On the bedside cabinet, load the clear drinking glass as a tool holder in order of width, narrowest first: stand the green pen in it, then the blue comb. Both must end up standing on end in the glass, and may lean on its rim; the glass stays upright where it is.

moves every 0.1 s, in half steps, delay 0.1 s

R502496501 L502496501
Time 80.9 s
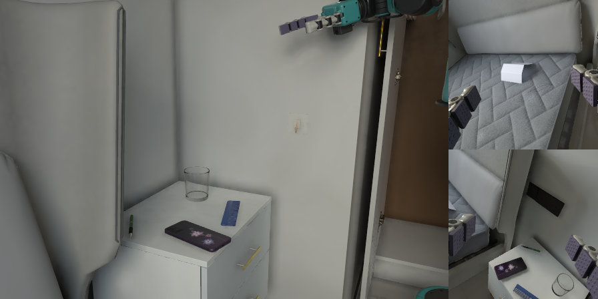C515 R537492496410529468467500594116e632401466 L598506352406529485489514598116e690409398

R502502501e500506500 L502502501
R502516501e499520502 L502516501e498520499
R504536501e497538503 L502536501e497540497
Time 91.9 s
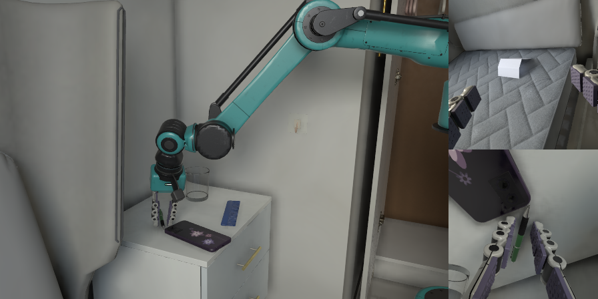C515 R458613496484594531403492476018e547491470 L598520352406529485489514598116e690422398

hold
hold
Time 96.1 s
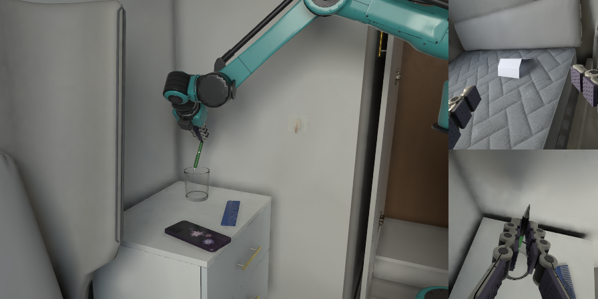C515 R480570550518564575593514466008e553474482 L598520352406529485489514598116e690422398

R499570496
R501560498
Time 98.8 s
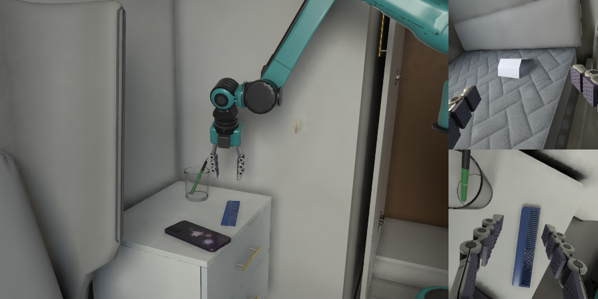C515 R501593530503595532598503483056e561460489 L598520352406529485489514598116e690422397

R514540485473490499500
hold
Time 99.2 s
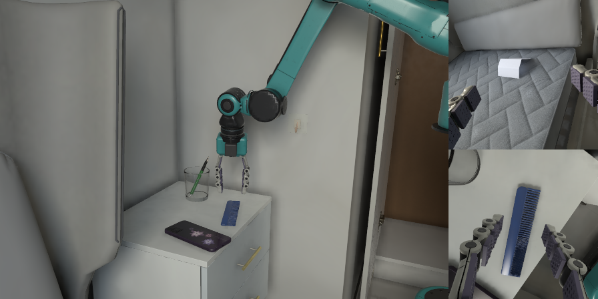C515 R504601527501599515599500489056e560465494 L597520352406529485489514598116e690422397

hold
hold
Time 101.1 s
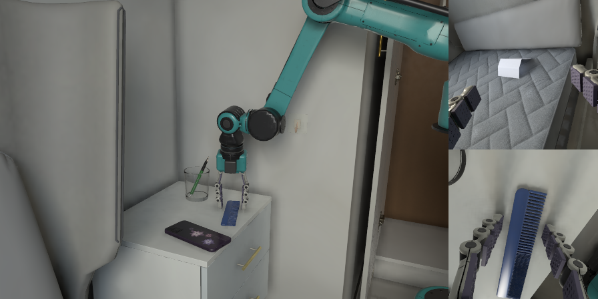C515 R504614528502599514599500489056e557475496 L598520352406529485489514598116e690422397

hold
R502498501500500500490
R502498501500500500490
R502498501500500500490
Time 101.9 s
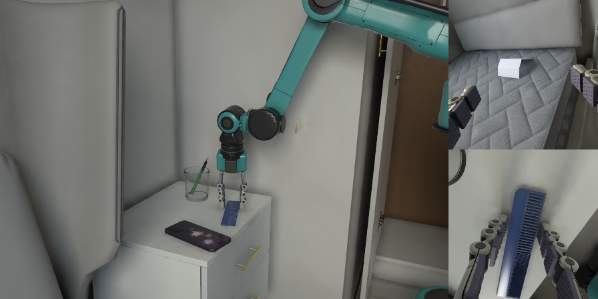C515 R504613528502599514599500489039e557475496 L598520352406529485489514598116e690422397

hold
R502500501500500500493
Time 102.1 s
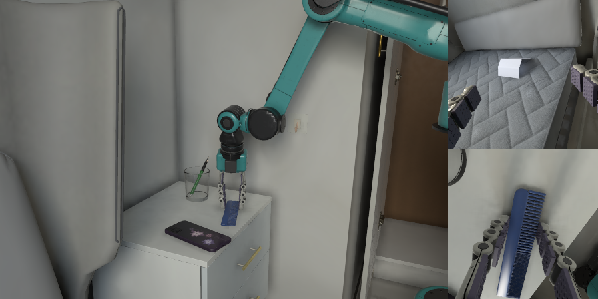C515 R504613528502599514599500489039e557475496 L598520352406529485489514598116e690422397

R502500501500500500504
hold
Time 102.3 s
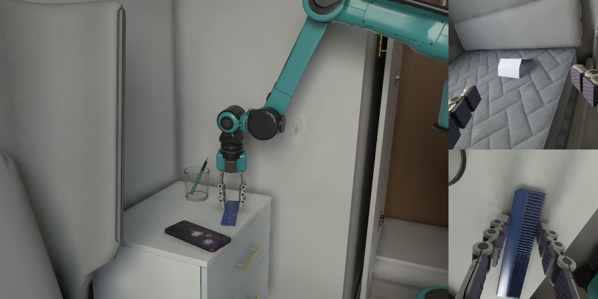C515 R504613528502599514599500489039e557475496 L598520352406529485489514598116e690422397

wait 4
R499484504508498500500
R498464508516494502500
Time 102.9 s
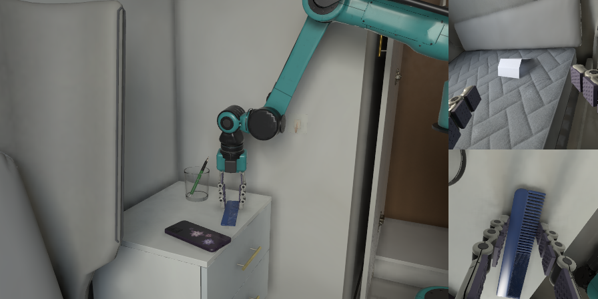C515 R504613528502599514599500489039e557475496 L598520352406529485489514598116e690422397

R494440513528488504500
R491420516536486506500
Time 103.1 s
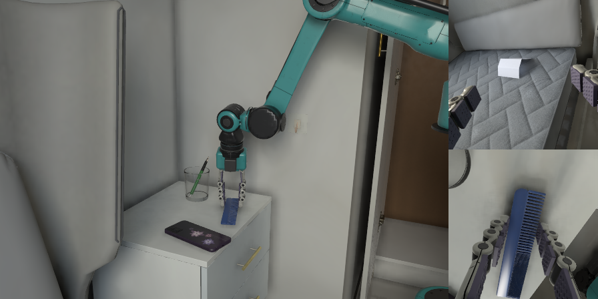C515 R503611529501598519600501490039e557474495 L597520352406529485489514598116e690422398

R486406521540482507500
R481398524543482508500
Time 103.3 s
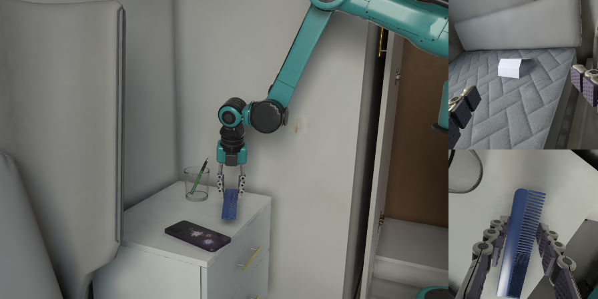C515 R502604531498596529600503495039e558469493 L598520352406529485489514598116e690422397

R473392530545480509500
R466390532548480507500
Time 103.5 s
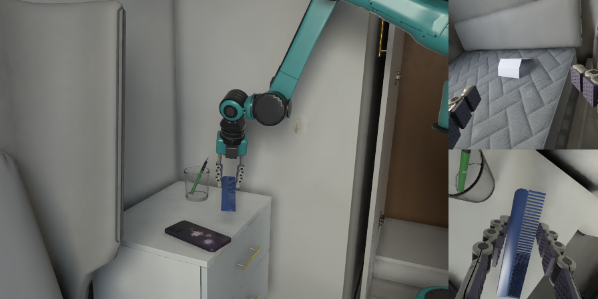C515 R501596533494592540600506501039e559463489 L598520352406529485489514598116e690422397

R461392537548480507500
R454396537548482507500
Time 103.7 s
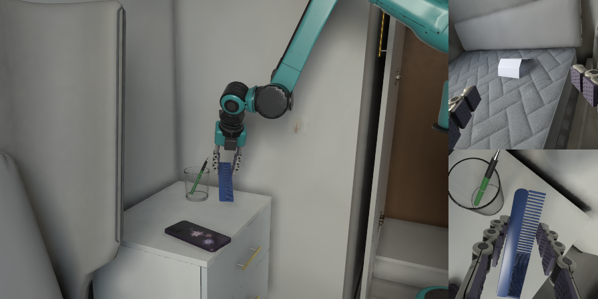C515 R497585536489584554599507509039e561457485 L598520352406529485489514598116e690422397

R451402540547482509500
R449408540547482509500
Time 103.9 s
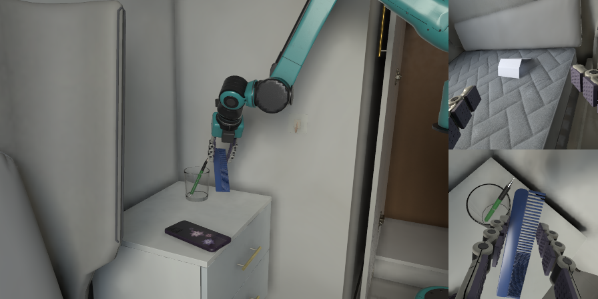C515 R493577539484576563599508515039e562455483 L598520352406529485489514598116e690422397

R449416542547480509500
R449426540547480509500
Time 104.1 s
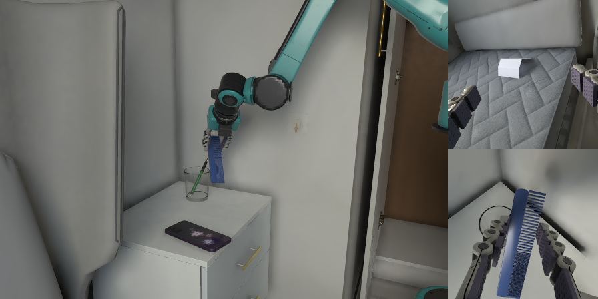C515 R490572541480569570598508520039e562454482 L598520352406529485489514598116e690422398

R450436538547480509500
R451448534547482509500
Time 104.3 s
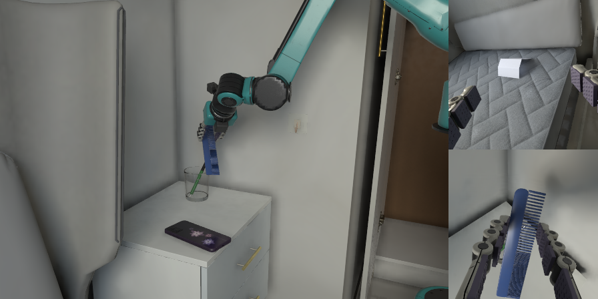C515 R485566545475559577596507526039e562454481 L598520352406529485489514598116e690422398

R456462531547482509500
R461474528545482509500
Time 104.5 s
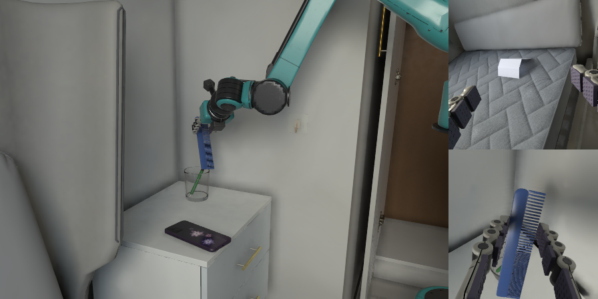C515 R481562547469548582595506532039e561456481 L598520352406529485489514598116e690422398

R469486522542484507500
R476496518534486505500
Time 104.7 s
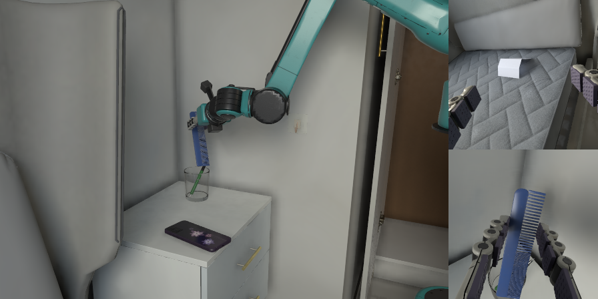C515 R478560550464536586593503537039e558460481 L598520352406529485489514598116e690422398

R487500511522492504500
hold
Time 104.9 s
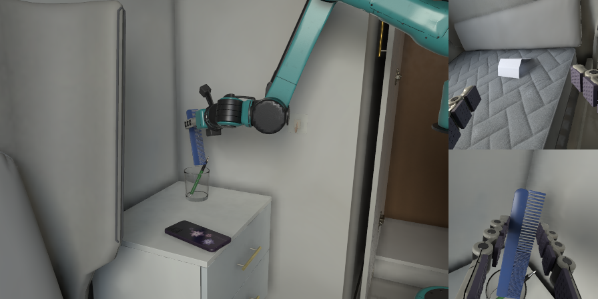C515 R475560551460526588591500542039e555467482 L597520352406529485489514598116e690422398

R499496502
hold
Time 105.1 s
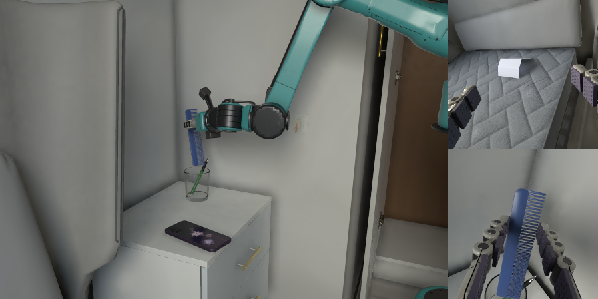C515 R475560551459524588591500542039e555468482 L598520352406529485489514598116e690422398

hold
hold
R502518501
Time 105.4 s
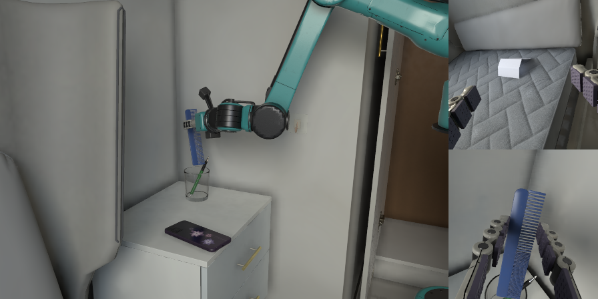C515 R475560551459524588591500542039e555468482 L598520352406529485489514598116e690422398

R501538498
R501562498
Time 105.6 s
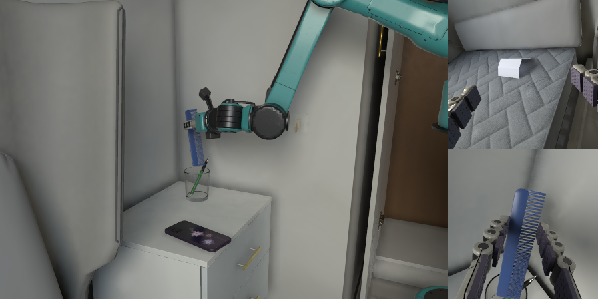C515 R475561551459524588591500542039e555468482 L598520352406529485489514598116e690422397

R499570498
R501570498500500500500
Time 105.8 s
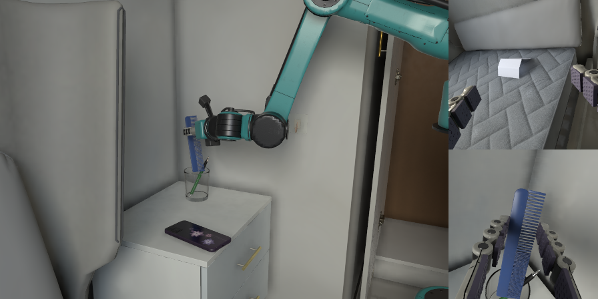C515 R475567551459524588591500542039e553473483 L598520352406529485489514598116e690422398

R502566499
R502556499
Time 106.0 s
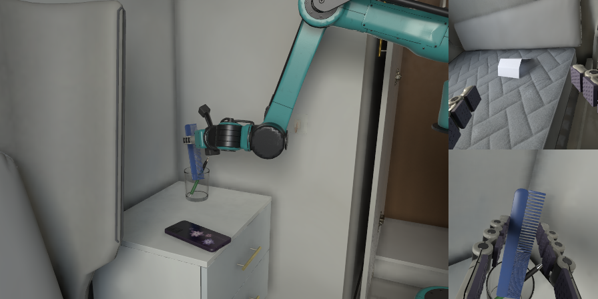C515 R475573551459524588591500542039e551479483 L597520352406529485489514598116e690422398

R502546501
R502536501
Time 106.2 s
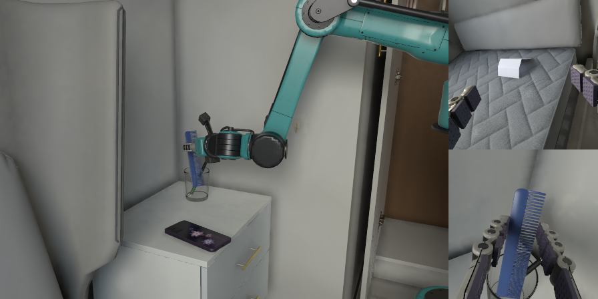C515 R475578551459523588591500542039e550484483 L598520352406529485489514598116e690422398

R504530501
R504522501
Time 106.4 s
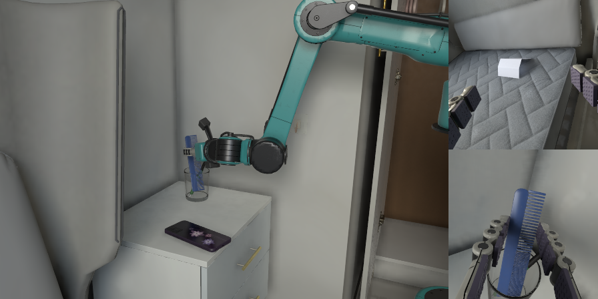C515 R475581551459524588591500542039e549487483 L598520352406529485489514598116e690422398

R502516501
hold
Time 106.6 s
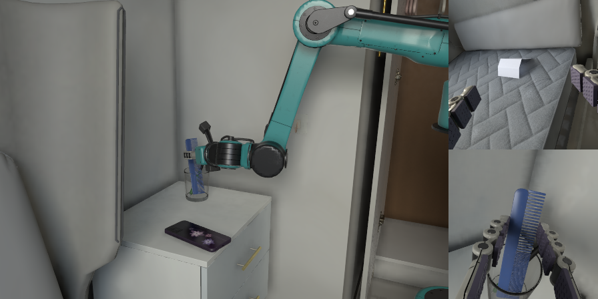C515 R475584551459524588591500542039e549489483 L598520352406529485489514598116e690422398

hold
R502498501
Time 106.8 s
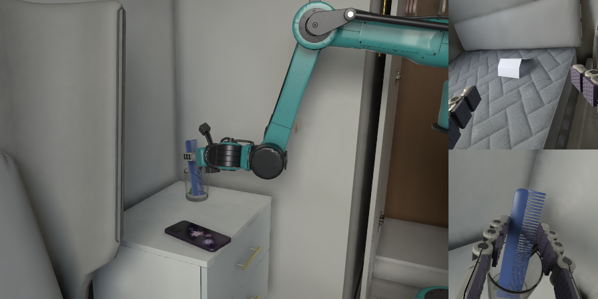C515 R475585551459524588591500542039e549490483 L598520352406529485489514598116e690422398

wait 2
R502496501500500500521
hold
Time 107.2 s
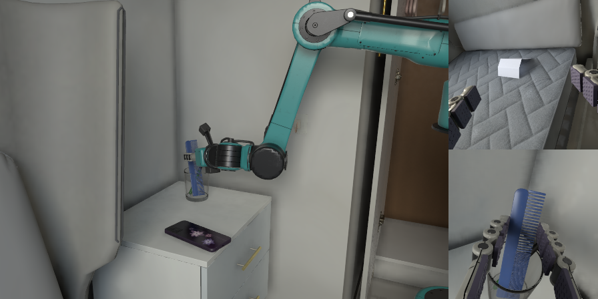C515 R475585551459524588591500542039e549490483 L598520352406529485489514598116e690422397

hold
hold
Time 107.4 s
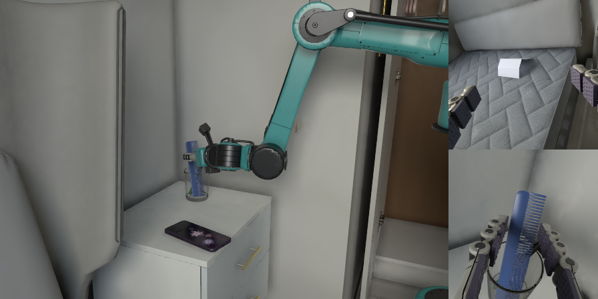C515 R475585551459524588591500542052e549490483 L598520352406529485489514598116e690422397

hold
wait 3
R507486490490500497500
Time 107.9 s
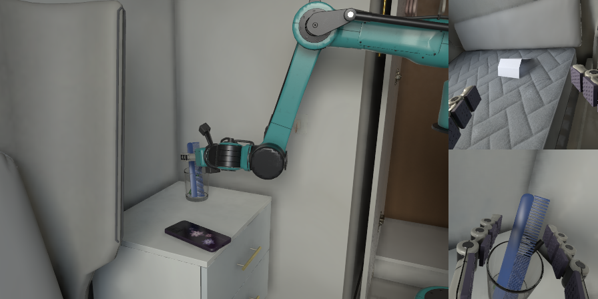C515 R475585551459524588591500542060e549490483 L598520352406529485489514598116e690422397

R513472477481500493500
R519456462470500488500
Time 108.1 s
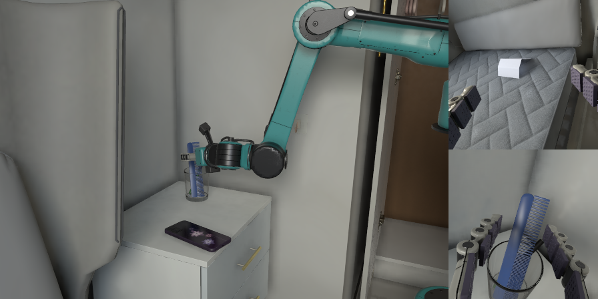C515 R475584550459526588591500542060e549490483 L597520352406529485489514598116e690422397

R524444451463500483500
R528438444457500482500
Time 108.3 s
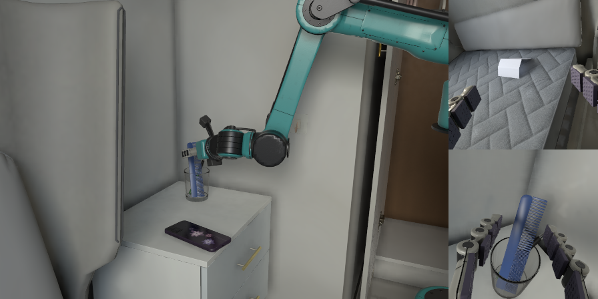C515 R477581547461535585591500542060e550482482 L598520352406529485489514598116e690422398

R532434438456500479500
R532434436456498479500
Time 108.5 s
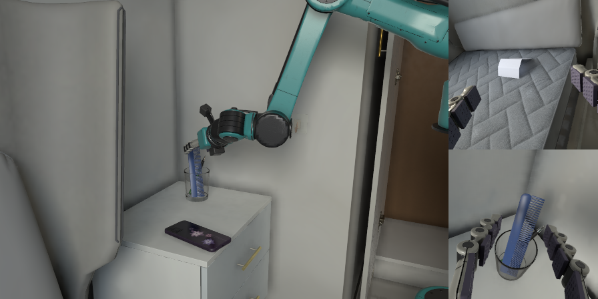C515 R479576542463547580591501542060e553471480 L598520352406529485489514598116e690422397

R530436438458498480500
R527444447461500483500
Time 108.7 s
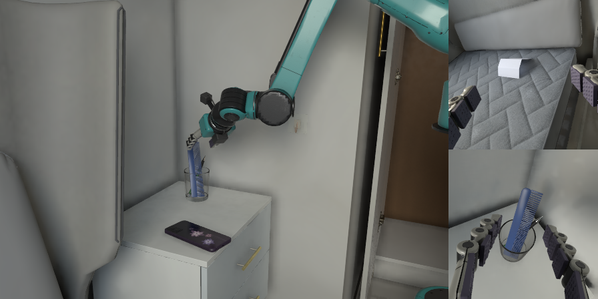C515 R481570537466559573591500542060e558460479 L598520352406529485489514598116e690422397

R522454458468500487500
R516468473479500492500
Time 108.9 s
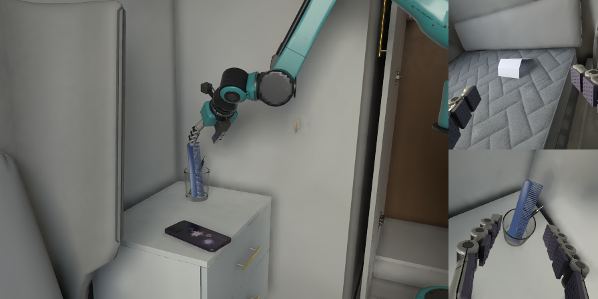C515 R484566532469568566591500542060e564451477 L598520352406529485489514598116e690422397

R508482488489500495500
R503492497
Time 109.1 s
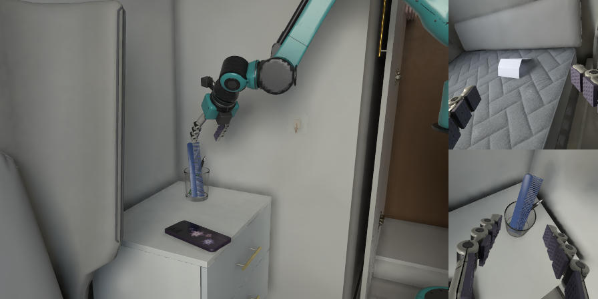C515 R485564530471573562591500542060e567446477 L598520352406529485489514598116e690422397

hold
hold
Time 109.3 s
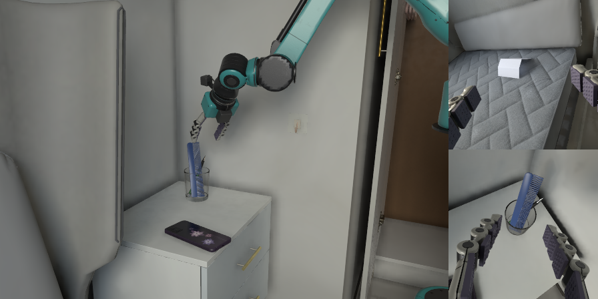C515 R485563530472574561591500542060e568445477 L598520352406529485489514598116e690422397

hold
hold
